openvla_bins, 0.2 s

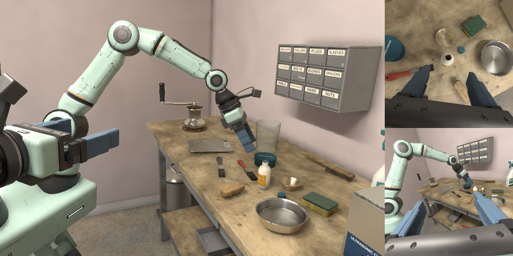R -173 8 473, 43 -20 88, 90 16 -41, 94. L 181 48 905, 48 87 14, -22 27 -94, 72. Camera 467, 0 -95 -30

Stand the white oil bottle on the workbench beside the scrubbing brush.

128 128 128 128 128 128 255 137 142 131 131 120 135 195
